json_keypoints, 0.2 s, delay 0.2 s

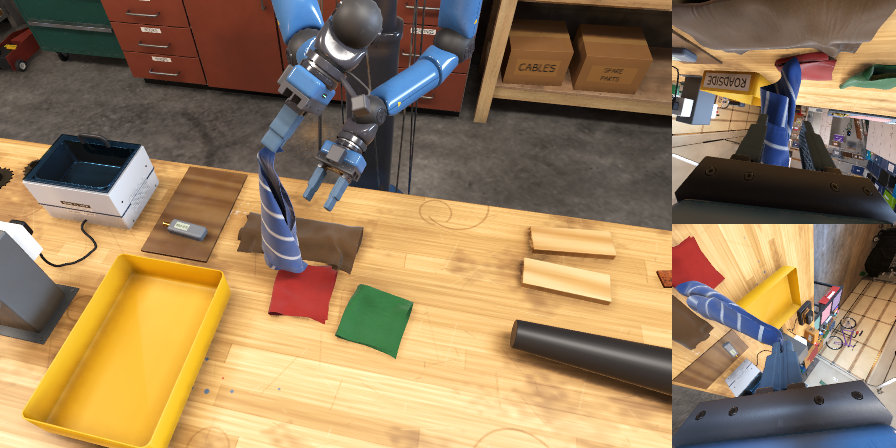R 623 -82 1285, 53 -55 -64, 72 -11 69, 2. L 517 -44 1031, 81 -39 -44, 43 90 0, 44. Camera 1181 131 1799, -61 -13 -78, -16 99 -4
{"right": {"points": [559.3, -16.4, 1362.1, 615.3, -80.8, 1277.1, 631.4, -83.2, 1292.5]}, "left": {"points": [420.2, 2.7, 1083.7, 531.3, -14.8, 1031.0, 503.6, -72.7, 1031.0]}}

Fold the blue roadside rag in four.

{"right": {"points": [558.0, -16.1, 1362.8, 614.8, -82.6, 1280.0, 630.3, -82.0, 1292.6]}, "left": {"points": [420.0, 2.7, 1084.0, 531.1, -14.8, 1031.3, 503.4, -72.7, 1031.3]}}
